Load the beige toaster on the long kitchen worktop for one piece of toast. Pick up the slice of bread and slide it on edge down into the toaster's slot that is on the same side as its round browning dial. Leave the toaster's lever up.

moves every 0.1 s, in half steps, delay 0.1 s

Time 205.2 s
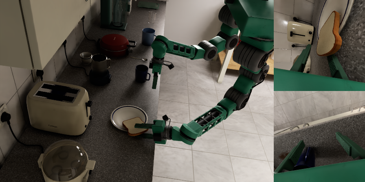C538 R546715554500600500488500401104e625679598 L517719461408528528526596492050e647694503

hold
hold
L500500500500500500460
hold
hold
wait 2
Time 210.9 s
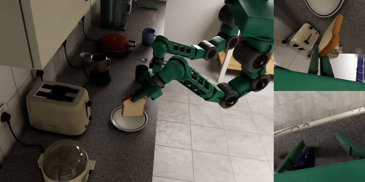C538 R546715554500600500488500401104e625679598 L506673460430571492532521408008e625682492

L463460503464514494500
L450456509475516498500
L435452516487520500500
L417446523496524501500
L404448529498526501500
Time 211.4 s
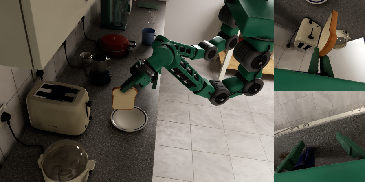C538 R546715554500600500488500401104e625679598 L491661463430571488516499401008e608674489

L394454532500526503500
L389464533501526504500
L385472534503526503500
L385480534501524502500
L383486536500524503500
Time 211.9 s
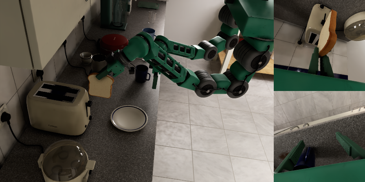C538 R546715554500600500488500401104e625679598 L464653471429570504494500400008e587659486

L385492534500522503500
L385500532500516503500
L387502530500510503500
L397506527
L410508524
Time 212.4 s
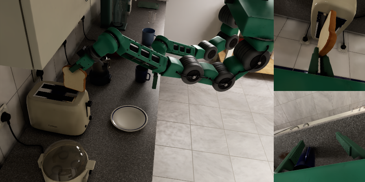C538 R546715554500600500488500401104e625679598 L436652479430570513481499402008e569640486

L427508519
L445508512501498502500
L462506508
L475504505e484476503
L487506503
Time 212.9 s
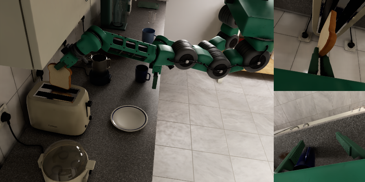C538 R546715554500600500488500401104e625679598 L424653482429570513482500402008e562626487

hold
hold
hold
L499498498
hold
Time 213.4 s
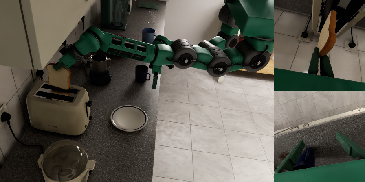C538 R546715554500600500488500401104e625679598 L423654483429569513482500402008e561625487

hold
hold
hold
hold
hold
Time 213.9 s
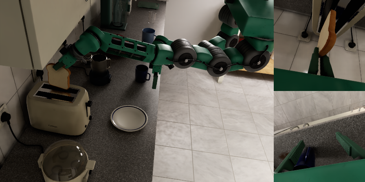C538 R546715554500600500488500401104e625679598 L423654482429569513482500402008e560625487

hold
hold
L500502503500498500500
L500502503500496500500
L498504504500492500500
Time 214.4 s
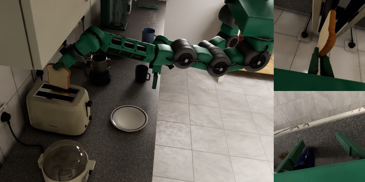C538 R546715554500600500488500401104e625679598 L423654483429569512483500401008e561626487

L498504501501486502500
L500512503500488500500
L501518502500492500500
L500520500500496500500
L500524500
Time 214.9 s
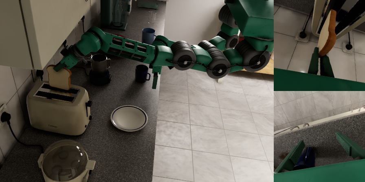C538 R546715554500600500488500401104e625679598 L423657483428569506491500400008e561630489

L500534500
L498538501
L500546500
L501550502497500500500
L500548503496500501500
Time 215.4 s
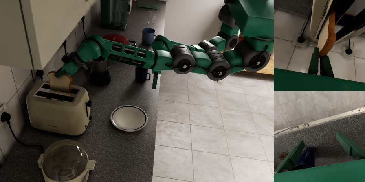C538 R546715554500600500488500401104e625679598 L423667483428569506491500400008e562636489

L500540506496500501500
L501534504496500501500
L500526503496500501500
L500518503
L500510503498500501500
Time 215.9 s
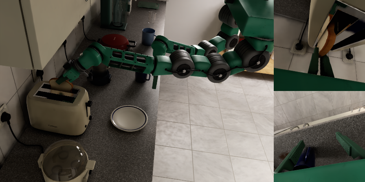C538 R546715554500600500488500401104e625679598 L423675484428569504491496400008e563641490

hold
L500504500
hold
hold
hold
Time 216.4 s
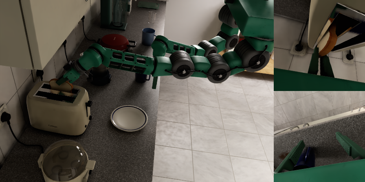C538 R546715554500600500488500401104e625679598 L423676484427569503491496400008e563642491

L502500499499500498523
hold
L500500500500500500500
hold
hold
L500498500
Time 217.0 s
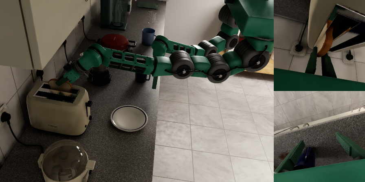C538 R546715554500600500488500401104e625679598 L423676484428569503491496400023e563641491

hold
hold
L503498500
L506492500
L513482500500500500529
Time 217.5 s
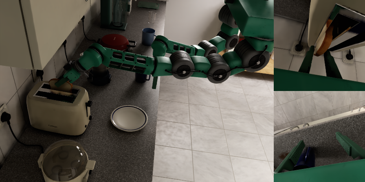C538 R546715554500600500488500401104e625679598 L424675484428569503491496400031e563642491

L523470499
L537462497
L553456497
L566454497
L571454497
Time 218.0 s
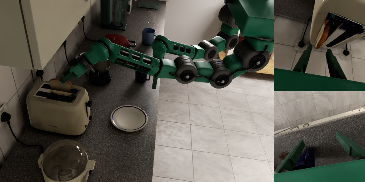C538 R546715554500600500488500401104e625679598 L434666484427569503491495400053e570650491

L567462496
L557470496
L541480496
L527486498
L516492500
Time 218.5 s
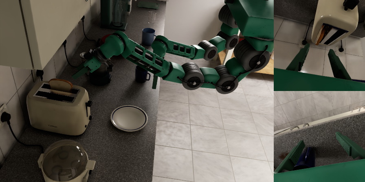C538 R546715554500600500488500401104e625679598 L446659483427569503492495400060e577656491

hold
hold
L500502500
hold
hold
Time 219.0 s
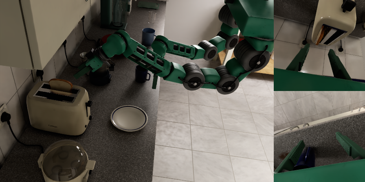C538 R546715554500600500488500401104e625679598 L448658483428569503491496400060e578656490

hold
hold
hold
hold
hold
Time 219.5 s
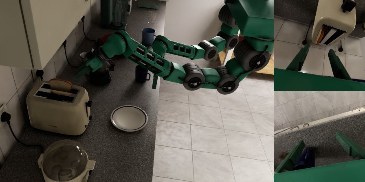C538 R546715554500600500488500401104e625679598 L448658483428569503491496400060e578656490

done
